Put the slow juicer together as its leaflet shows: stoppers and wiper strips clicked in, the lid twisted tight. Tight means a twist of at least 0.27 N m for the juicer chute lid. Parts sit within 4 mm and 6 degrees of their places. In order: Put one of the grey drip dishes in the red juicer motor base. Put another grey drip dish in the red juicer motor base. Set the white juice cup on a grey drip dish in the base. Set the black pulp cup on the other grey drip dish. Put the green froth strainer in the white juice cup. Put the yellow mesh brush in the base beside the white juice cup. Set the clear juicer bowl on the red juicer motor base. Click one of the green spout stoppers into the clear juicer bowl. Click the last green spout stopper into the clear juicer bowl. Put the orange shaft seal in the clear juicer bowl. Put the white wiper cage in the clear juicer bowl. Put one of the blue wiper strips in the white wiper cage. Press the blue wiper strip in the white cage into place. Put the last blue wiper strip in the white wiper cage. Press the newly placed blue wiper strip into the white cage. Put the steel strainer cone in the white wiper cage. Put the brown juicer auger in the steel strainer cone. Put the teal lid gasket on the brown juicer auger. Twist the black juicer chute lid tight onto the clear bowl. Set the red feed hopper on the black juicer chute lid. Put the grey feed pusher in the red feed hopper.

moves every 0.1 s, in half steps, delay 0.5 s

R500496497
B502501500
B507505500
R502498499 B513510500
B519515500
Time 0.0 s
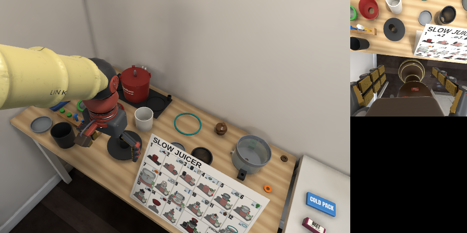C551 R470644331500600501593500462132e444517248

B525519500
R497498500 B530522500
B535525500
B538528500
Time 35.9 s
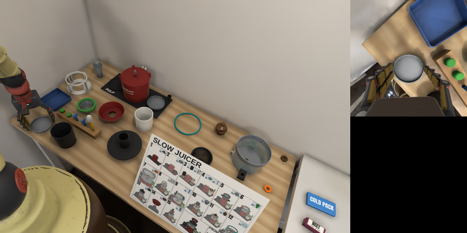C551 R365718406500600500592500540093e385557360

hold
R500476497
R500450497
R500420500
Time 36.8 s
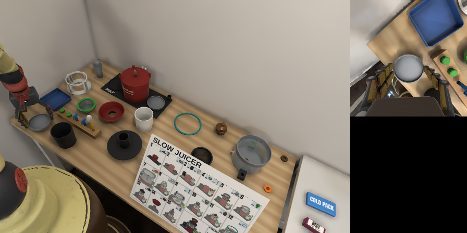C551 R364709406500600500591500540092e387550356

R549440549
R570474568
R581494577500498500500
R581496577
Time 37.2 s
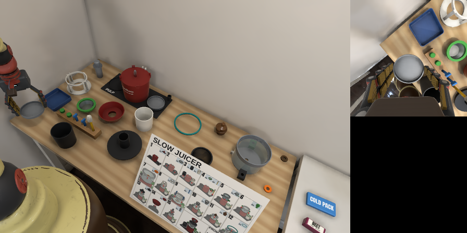C551 R366685407500600501591500541092e393536344

R582496574
R582496574
R582496574
R581496577503498498500
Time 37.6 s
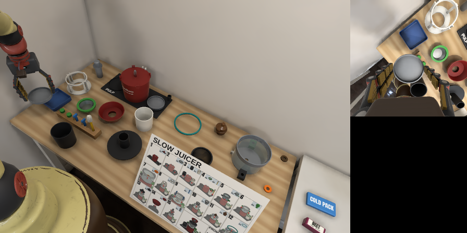C551 R381678423499600499591501541092e400536348

R583498576
R582498574
R580496576
R580496576502498499500
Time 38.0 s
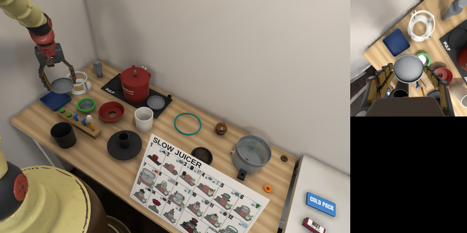C551 R396677437499600500591501541092e408541357

R582496574
R582496574
R580496576
R578500572
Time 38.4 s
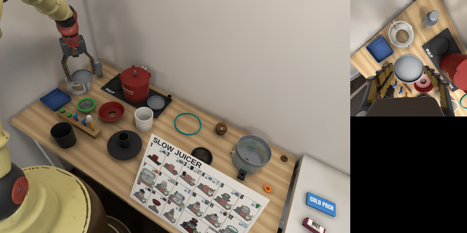C551 R414678454499600500591501542092e416548367

R565520561503498498500
R548542544
R525566522
R508580504503500500500
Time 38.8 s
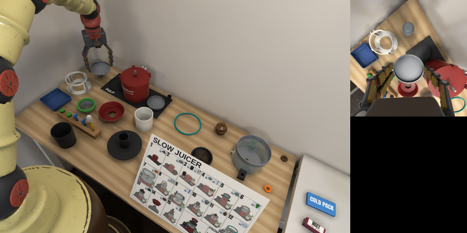C551 R432677471499600499590501543092e425559378

R499586496
R498584494
R499570496
R499552496
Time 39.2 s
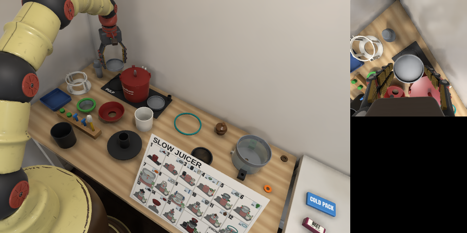C551 R443686482500600500590500544092e430573386

R500528497
R499514496
hold
hold
